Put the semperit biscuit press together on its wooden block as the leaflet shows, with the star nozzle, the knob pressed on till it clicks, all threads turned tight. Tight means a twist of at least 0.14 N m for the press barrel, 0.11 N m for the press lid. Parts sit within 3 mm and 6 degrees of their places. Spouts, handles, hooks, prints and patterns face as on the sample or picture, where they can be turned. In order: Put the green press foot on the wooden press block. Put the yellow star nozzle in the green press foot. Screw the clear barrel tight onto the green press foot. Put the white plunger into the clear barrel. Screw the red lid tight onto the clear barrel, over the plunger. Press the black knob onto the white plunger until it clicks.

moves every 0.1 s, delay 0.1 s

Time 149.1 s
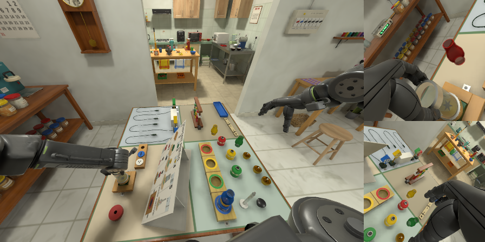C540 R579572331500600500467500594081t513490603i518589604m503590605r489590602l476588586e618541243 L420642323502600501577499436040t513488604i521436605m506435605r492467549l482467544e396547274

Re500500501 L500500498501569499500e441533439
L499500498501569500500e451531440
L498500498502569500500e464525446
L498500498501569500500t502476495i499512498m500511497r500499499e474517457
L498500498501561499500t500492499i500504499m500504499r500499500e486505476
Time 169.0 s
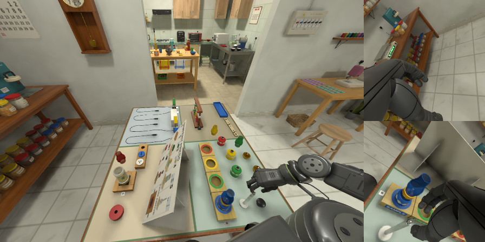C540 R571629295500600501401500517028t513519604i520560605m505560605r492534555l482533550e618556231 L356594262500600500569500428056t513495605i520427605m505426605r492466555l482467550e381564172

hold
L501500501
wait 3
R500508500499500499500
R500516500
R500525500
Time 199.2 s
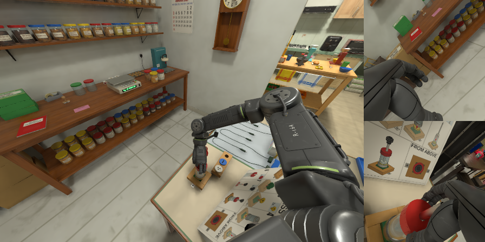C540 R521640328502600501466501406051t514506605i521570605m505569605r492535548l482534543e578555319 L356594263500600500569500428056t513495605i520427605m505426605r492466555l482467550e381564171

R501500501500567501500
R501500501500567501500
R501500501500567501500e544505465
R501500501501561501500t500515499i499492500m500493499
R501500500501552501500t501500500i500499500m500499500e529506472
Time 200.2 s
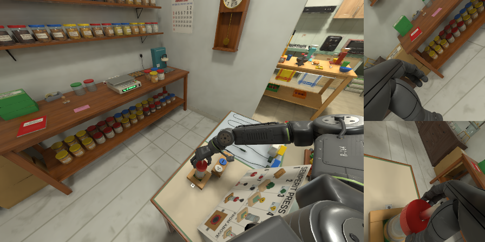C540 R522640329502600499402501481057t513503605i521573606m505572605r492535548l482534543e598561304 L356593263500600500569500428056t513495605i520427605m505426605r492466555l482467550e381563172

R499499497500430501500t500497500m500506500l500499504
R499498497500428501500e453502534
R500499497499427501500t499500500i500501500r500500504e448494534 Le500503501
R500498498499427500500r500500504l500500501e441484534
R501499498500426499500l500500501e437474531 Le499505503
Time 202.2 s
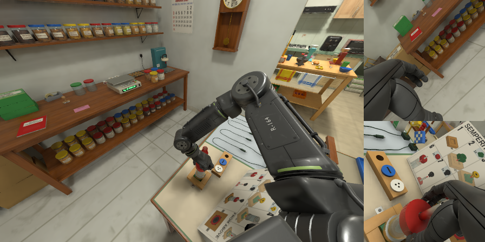C540 R523640328500600501595500469052t513506605i520571606m505570605r492534554l482533549e549542325 L356594263500600500569500428056t513495605i520427605m505426605r492466555l482467550e382565172

R501500499500544501500t502528495i499486499m500485497l501500498e515510501
R501500499500558500500m500484497r500500498
R501500499500567500500i498485498r500500498l500500498e529511498
R500500500500571500500t502528495m500485497r500500498l500500498
R500500500500573500500e548518492
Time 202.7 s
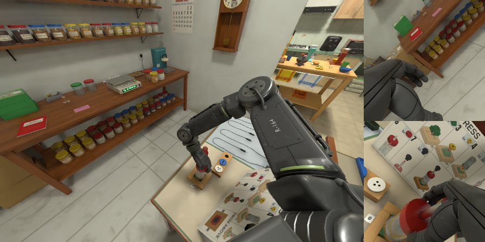C540 R522640328500600502555501416050t512507605i520570605m505569605r492534551l483533547e558546325 L357594262500600500569500428056t513495605i520427605m505426605r492466555l482467550e382565172

R500500500500573501500i499487499r500500498l500500498e561527486
R500500500499574501500e569532479
R501500501499574501500e570533471 Le499498502
R502500501499574501500r499501499l500501499
R502500502500574501500
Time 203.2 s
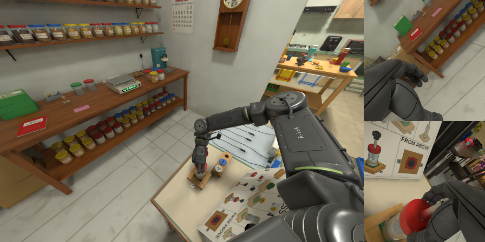C540 R521640328501600501450501414050t512507605i520570606m505569605r492534549l482533544e583557316 L356594262500600500569500428056t513495605i520427605m505426605r492466555l482467550e381565171

R502500502500574501500e552509463
R501500501500572501500t503522497i499490499m500489498r500501499
R501499500500563502500t501507500i500497500m500496500r501500500e537508466
R501499500500549502500t500499500i500501500m500501500
R501499499500522502500t500499500i500501500m500501500r500499501
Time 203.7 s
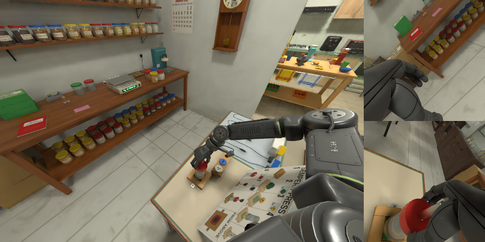C540 R522640329502600500402502482052t512506605i521571605m505570605r492535548l482534544e600560303 L356594263500600500569500428056t513495605i520427605m505426605r492466555l482467550e381565172

R500499499500493501500t500498500i500502500m500501500
R500499499500465500500t500498500i500502500m500502500
R500499499500447500500t500495500i500505500m500506500r500500501l500500501
R500499497500437501500i499506500m500508500r500500502l500499503e466506529
R499498497500432501500i499504500m500505500r500501504
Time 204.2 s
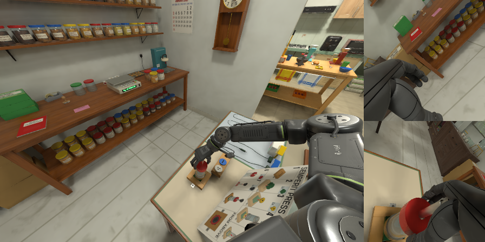C540 R522640329502600500409502458061t512502605i521576606m505575606r492534549l482534544e595562307 L356594263500600500569500428056t513495605i520427605m505426605r492466555l482467550e381565172

R500498497500430501500t501499500r500500503e453500533
R500498497500430500500r500500503l501499502e449497532
R501499498500430499500r500499502l501499502e444486531
R501499499500430499500r500500502e442478528
R502499499500430499500r500500502l500500501e440470523
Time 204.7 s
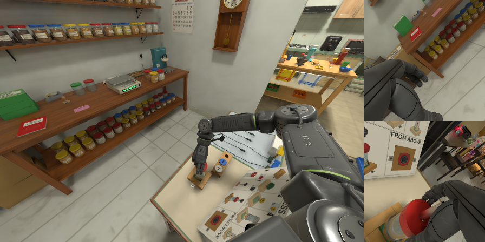C540 R522640328500600501492501400066t513500605i520579606m505579605r492533554l483532548e576560320 L356594263500600500569500428056t513495605i520427605m505426605r492466555l482467550e381565171

R503499500500430499500e440468518 Le500499499
R503499500501430499500e444469513
R504498501501432499500t500502500i500498500m500497500l500501501e451473508
R504498501501440499500t500504500i500496500m500495500e463479504
R503499501501451499500t500504500i500496500e475484501
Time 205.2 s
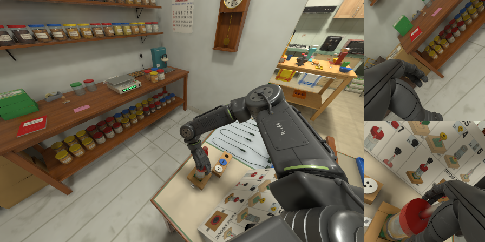C540 R522640328499600501570502429064t513501605i520578605m505577605r492534555l482533549e556548325 L357594262500600500569500428056t513495605i520427605m505426605r492466555l482467550e382564171

R502499500501468499500t500504500i500496500m500495500
Rt500504500i500496500m500495500
Rt500504500i500496500m500495500
Rt500499500i500496500m500499500
Ri500496500
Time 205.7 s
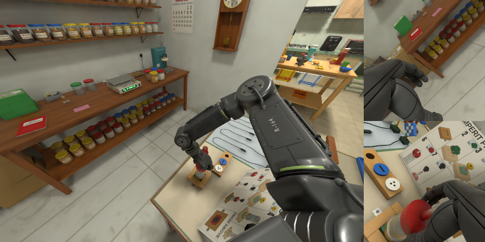C540 R523639328500600501591501458055t513504605i520571605m505571606r492534556l482533550e553545325 L357593263500600500569500428056t513495605i520427605m505426605r492466555l482467550e382564172

Rt500506500i500498500m500497499
Rt500519499i499494500m500491499r500500498l500500498
R501500499500507500500t501529496i499489499m500487497
R501500499500518500500t501529496i499488499m500487497r500500497
R501500499500534500500t502529495i499486498m500485496l501500498
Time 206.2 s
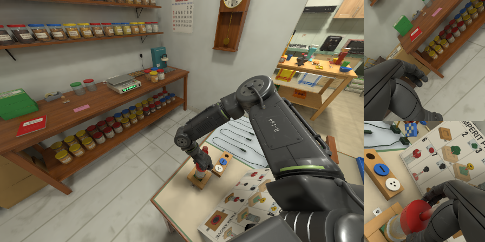C540 R523639328500600502588501452051t513507605i520570606m505570605r492534553l482533548e553545325 L357593263500600500569500428056t513495605i520427605m505426605r492466555l482467550e382564172

R501501499500549500500r500500498e519510499
R501501499500560500500r500500498l501501498
R500500499499566501500m499485497r500500498l500500498e532508495
R500500499499568501500
R500500500499569501500r500500498l500500498e547514488
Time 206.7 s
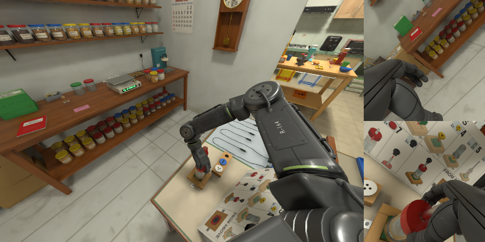C540 R522640328501600501537501407051t513506605i520570605m505570605r492534551l483533545e564549324 L357593262500600500569500428056t513495605i520427605m505426605r492466555l482467550e382564171

R500501500499569500500e557524482
R500501500499570500500e564530474 Le499499502
R501501501500570500500r499501498l500501499
R501500501500570501500
R501500501500569501500e551510465
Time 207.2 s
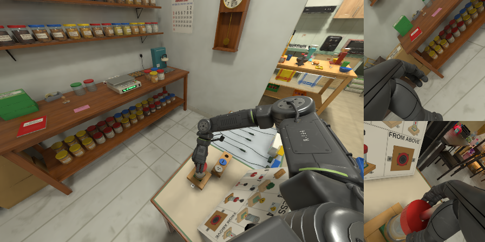C540 R521640328502600500445501417051t513506605i520570605m505570605r492534548l482534544e586558314 L356593263500600500569500428056t513495605i520427605m505426605r492466555l482467550e381564172

R501500501500569501500
R501500501500564501500t501515499i499493500m500493499
R500500501500555502500t500499500i500499500m500499500e529504472
R500500500i500501500m500501500
R500500500501506501500t500499500i500501500m500501500
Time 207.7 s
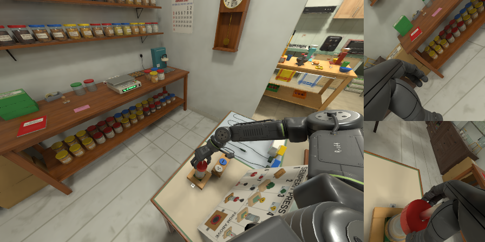C540 R522640329502600499401502490053t514505605i520571605m505571605r491534548l482534543e600560302 L356593263500600500569500428056t513495605i520427605m505426605r492466555l482467550e381564172

R500499499501479500500t500499500i500502500m500502500
R500499498500457500500t500498500i500503500m500503500
R500499498500443500500t499494500i500508500m500507500r500500503l500500502
R500499497500436501500t499496500i500506500l500499503
R500499497499434501500t499498500r500499506l501498503e459502531
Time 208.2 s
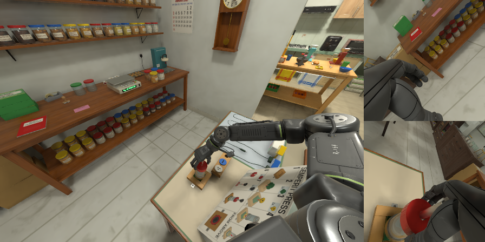C540 R522641328502600500412502453064t513500605i520577605m505576605r491534549l482534544e594562308 L356594263500600500569500428056t513495605i520427605m505426605r492466555l482467550e381564172

R500499497499434501500l500499504
R500498498499434500500t500501500e451494530
R500499498500433500500r500500502e447484529
R501499499500433499500l500500501e443476527
R502499500501433499500l501500501e442469522
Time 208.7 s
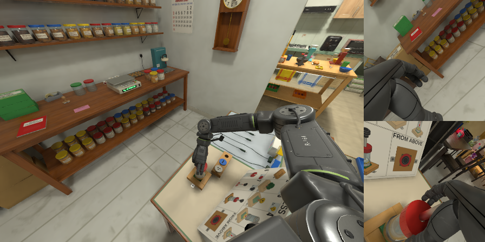C540 R521641327500600501484500401066t513500605i520579605m505579605r492533555l482533549e575559320 L356594263500600500569500428056t513495605i520427605m505426605r492466555l482467550e381564171

R503498500501433499500e444468517
R504498500501433499500e447469512
R504498500501438499500t500504500i500495500m500495500e456473507
R504499501501447499500e465480504
R503499501500462499500t500504500i500495500m500495500
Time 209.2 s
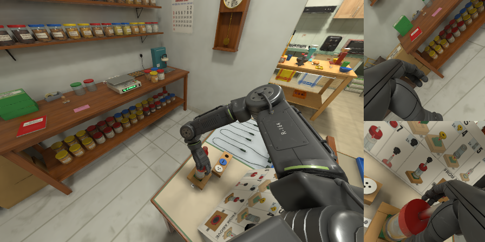C540 R522640327499600501568502426062t513502605i520576605m505576605r492533555l482533549e557548325 L357593262500600500569500428056t513495605i520427605m505426605r492466555l482467550e382564171

R502499500500478499500t500501500i500495500m501495500
Rt500499500i500495500m501495500
Ri500495500m500495500
Ri500495500m500495500
Ri500501500m500495500
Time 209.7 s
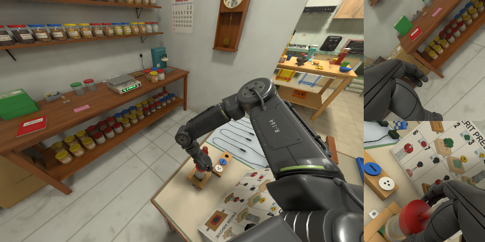C540 R523640328500600501584501446055t513502605i520570605m505569605r492533555l482533549e554546325 L356593263500600500569500428056t513495605i520427605m505426605r492466555l482467550e382564171

R501500500t500502500i499500500m500499500
Rt500514500i499495500m500496499r500501499l500500499
R501500500500505500500t501525499i499488499m500491498r500500498l500500498
R501501500501515500500t501529496i499486498m499487496r500500497
R500502500501529500500t502527497i499486498l501500498
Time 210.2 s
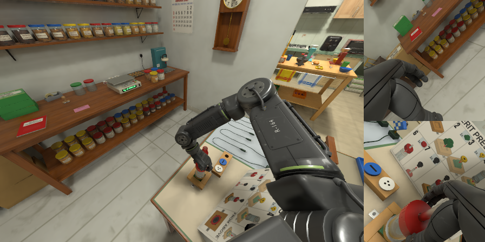C540 R523640328500600501583501444051t512505605i520569605m506568605r492534554l482533548e554547325 L356593263500600500569500428056t513495605i520427605m505426605r492466555l482467550e382564172

R500502500501544500500t503528496i499485498m499485496r500500498l501500498
R500502500500554500500t503527496r500500498
R500502500500560501500m500486497r500500498l500500498
R500502500500563501500
R500501501500564501500r500500498l500500498
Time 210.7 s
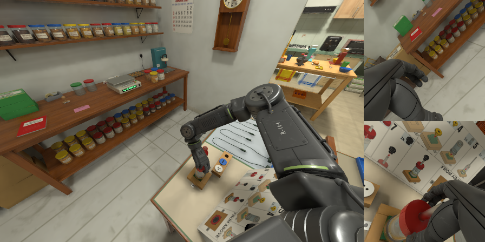C540 R522640328501600502533501406050t513505605i520569605m505568605r492533551l482533545e565552324 L356593263500600500569500428056t513495605i520427605m505426605r492466555l482467550e382564172

R501501501499561501500
R501502501499552501500
R501502501500542500500r500501499l500501499
R501502501500533500500
R501501500500527500500
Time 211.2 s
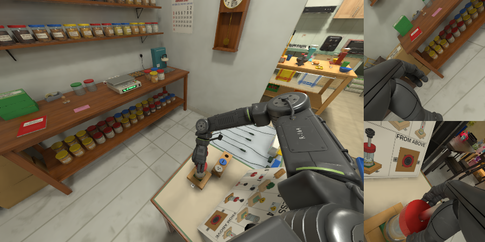C540 R521640328502600501461501408050t513505605i520569605m505568605r492534549l482534544e579555318 L356593263500600500569500428056t513495605i520427605m505426605r492466555l482467550e381564172

R502502500500523501500
R502502500500522501500r500501499l500501499
R502502500500521501500
R501502500500521500500
R501502501500521500500t506527496r499501499
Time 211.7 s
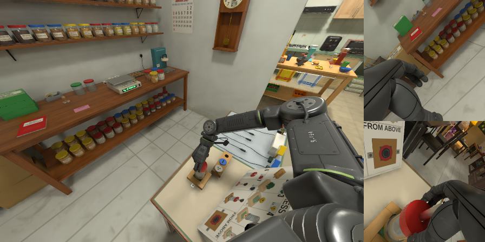C540 R521640328501600500434501425050t510505605i521568605m505568605r492535547l482535543e586555315 L356593263500600500569500428056t513495605i520427605m505426605r492466555l482467550e381564172

R501502501500520500500
R501501501500516500500
R502502500500512500500
R502502500500509500500
R502502500501508500500t508527496i497485497r500501500
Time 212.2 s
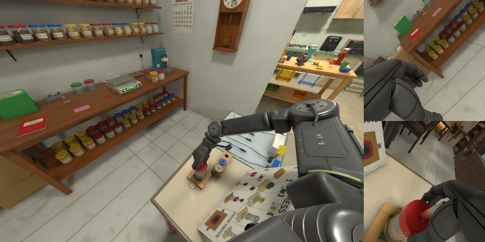C540 R521640328501600499419501441050t510505604i521568605m506568605r491536547l482535542e590556312 L356593263500600500569500428056t513495605i520427605m505426605r492466555l482467550e381564172

R501500500500499500500
hold
Rt511528496m499485496
R501500500
hold
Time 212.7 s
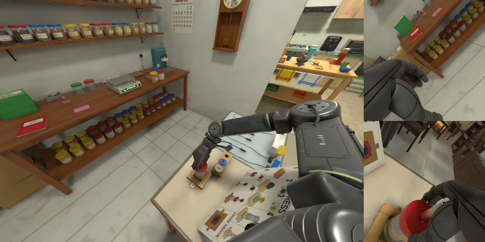C540 R521640328502600499420501441050t511505604i520568605m506568605r491536547l482535542e590556312 L356593263500600500569500428056t513495605i520427605m505426605r492466555l482467550e381564172

Rt507520499i498489499m499490498
Rt502506500i499497500m500497500
Rt500499500i500501500m500501500
Rt500499500i500501500m500501500
Rt501498500i500502500m500502500
Rt501498500i500502500m500502500
Rt501495500i500508500m500508500r500500501l500500501
Rt501496500i499508500r500498503l500499503
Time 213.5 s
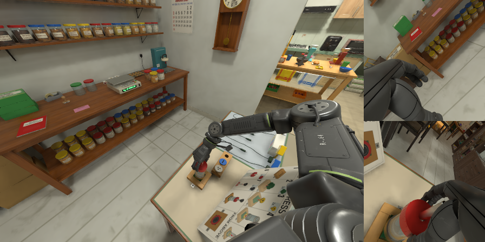C540 R521641328502600499419501441059t511501604i521573605m506573605r491536547l482535543e590556312 L356593263500600500569500428056t513495605i520427605m505426605r492466555l482467550e381564172

Rt501499500r500498506l501498505
Rt501501500m499502500r500499503l500499503
R501498499t501501500r500500502
R501491499r500500502l500500501
R501481499e509500494
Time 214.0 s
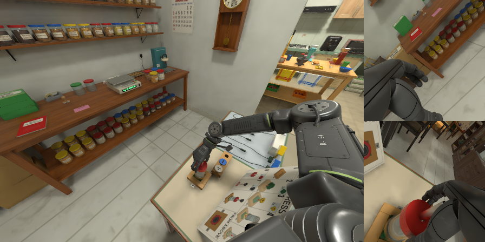C540 R521640328502600499419501441066t512500604i520579605m505578605r491534552l481534547e590555311 L356593263500600500569500428056t513495605i520427605m505426605r492466555l482467550e381564172

R500466499e515500489
R501454499r500500502l500500501e516495487
R501445499l500500501e514489488
R501439499500500501500t500504500i500496500m500497500l501499502e514484487
R500437499500500501500t500506500i500495500m500495500e512482488
